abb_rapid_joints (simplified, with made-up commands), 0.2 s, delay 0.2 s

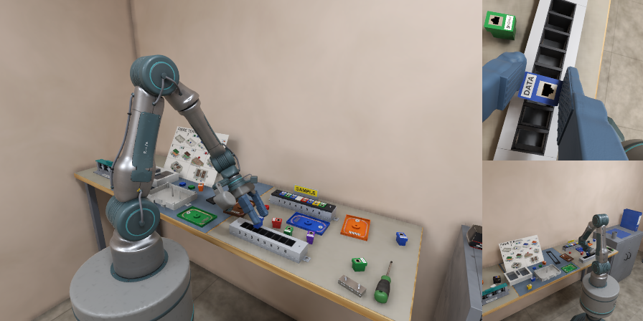R joints 29 10 138 -64 43 -48, 287 -311 92, -18 -60 -78, -96 29 -1, 36. Torso joints 119. Base. Camera -510 -547 597, 89 33 -32, 35 -94 0
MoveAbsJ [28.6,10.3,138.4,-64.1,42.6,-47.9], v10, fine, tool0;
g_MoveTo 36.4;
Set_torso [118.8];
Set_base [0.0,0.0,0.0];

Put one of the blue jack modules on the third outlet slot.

MoveAbsJ [28.4,10.2,138.7,-64.2,42.6,-47.5], v10, fine, tool0;
g_MoveTo 0.0;
Set_base [-0.1,0.0,0.0];
